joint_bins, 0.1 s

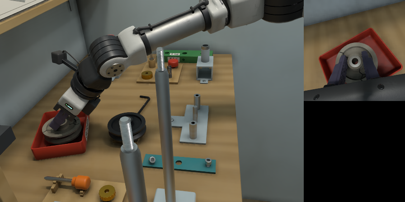R joints 5 91 -105 60 68 -42 -134, 981 327 56, 63 28 -72, 41 -91 1, 31. Torso joints 611. Base. Camera 458 613 421, 54 -66 -52, -80 -59 -8

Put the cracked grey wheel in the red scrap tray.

128 128 128 127 128 128 128 0 128 128 128 128
